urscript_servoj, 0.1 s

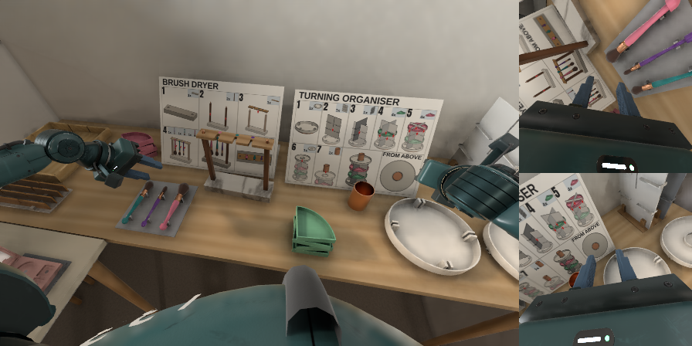R joints 35 58 -44 124 13 -85 -105, 513 -329 212, 75 -33 -57, -41 -91 -2, 37. L joints 24 78 -38 102 89 -43 48, 488 382 136, 52 -33 -79, -40 72 -57, 42. Torso joints 426. Base. Head 10 46. Camera 109 14 575, 69 12 -72, 17 -99 0
servoj([0.6044, 1.0094, -0.7646, 2.1650, 0.2243, -1.4847, -1.8407]) # right
rq_move(169) # right
servoj([0.4261, 1.3623, -0.6625, 1.7763, 1.5462, -0.7488, 0.8318]) # left
rq_move(158) # left
set_torso([0.426])
set_base([0.000, 0.000, 0.0000])
set_head([0.1673, 0.7995])

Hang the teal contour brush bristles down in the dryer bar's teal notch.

servoj([0.3665, 1.4022, -0.6900, 1.8189, 1.3686, -0.6081, 0.8639]) # left
set_base([0.000, 0.000, 0.0001])
set_head([0.1643, 0.7976])
